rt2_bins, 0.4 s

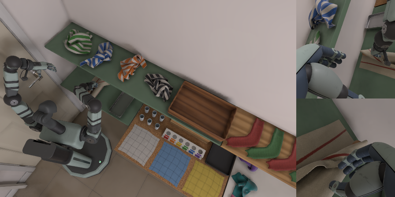R 483 -65 87, 0 1 -100, 99 -17 0, 23, tips 13 22 104, 18 57 106, 3 58 105, -10 57 102. L 347 105 462, 6 5 -100, -66 76 -1, 81, tips 13 10 103, 18 -89 104, 3 -90 105, -11 -90 102. Base. Camera -144 -602 1431, 42 3 -91, 19 -98 6

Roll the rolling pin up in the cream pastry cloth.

0 160 82 129 129 127 138 180 128 128 128 128 128 128 128 128 128 128 128 128 128 127 128 128 128 128 0 128 128 128 128 128 128 128 128 128 128 128 128 128 128 128
